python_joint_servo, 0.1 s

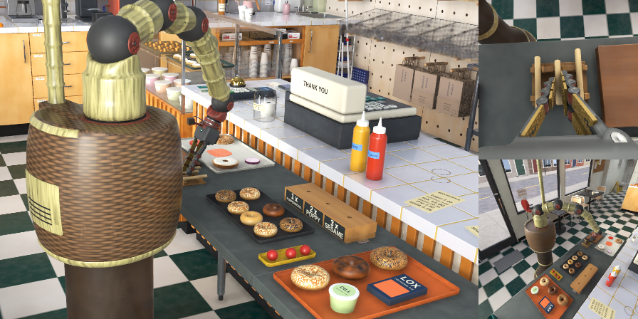R joints -24 75 18 50 21 60 27, 568 335 880, -45 15 -88, 30 95 0, 11. Torso joints 503. Base. Camera -839 -1325 1674, 67 67 -33, 71 -70 4
arm.servo_j([-0.418, 1.310, 0.319, 0.874, 0.375, 1.042, 0.469])
arm.gripper.move(0.011)
torso.move(0.503)
base.move(0.000, 0.000, 0.000)

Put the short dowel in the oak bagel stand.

arm.servo_j([-0.412, 1.171, 0.367, 0.986, 0.337, 0.975, 0.452])
arm.gripper.move(0.000)
